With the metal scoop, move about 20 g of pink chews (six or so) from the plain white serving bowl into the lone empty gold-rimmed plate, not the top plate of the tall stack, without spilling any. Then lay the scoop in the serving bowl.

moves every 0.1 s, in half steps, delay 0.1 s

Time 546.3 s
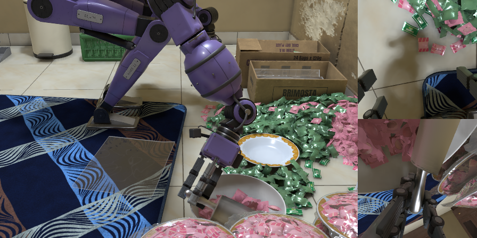C528 R511654433451571450503444417019e497544491 L532648638500600500500500400128e461579683

R500494494482496501500
R501494496482496501500
R501494496481496499500
R501494496481496497500
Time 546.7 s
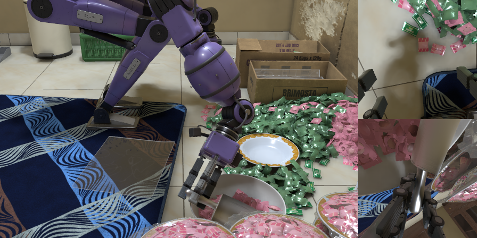C528 R511653432452564440508435424019e497545492 L532648638500600500500500400128e461579683

R499494496481496497500
R497494497479496499500
R499494498479496497500
R498494499478496495500
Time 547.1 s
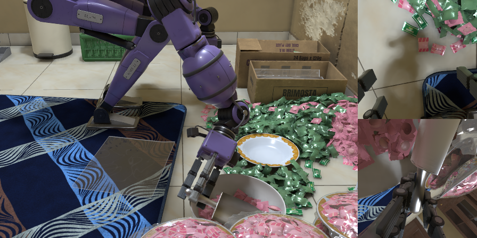C528 R511652432455556430512426433020e496547493 L532648638500600500500500400128e461579683

R494496500478494495500
R492500502478494495500
R493498506479494491500
R492498508478494487500
